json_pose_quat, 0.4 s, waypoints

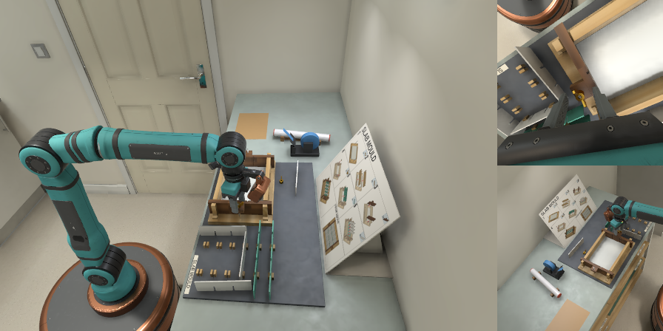R 644 -143 101, 0 0 -100, 54 84 0, 46. Camera 593 -861 845, 10 77 -63, 98 -19 -7
{"arm": {"position": [0.644, -0.143, 0.101], "rotation": [0.000, -0.283, -0.959, -0.002], "gripper": 0.046}}

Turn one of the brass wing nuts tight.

{"arm": {"position": [0.651, -0.160, 0.111], "rotation": [0.000, -0.279, -0.960, -0.002]}}
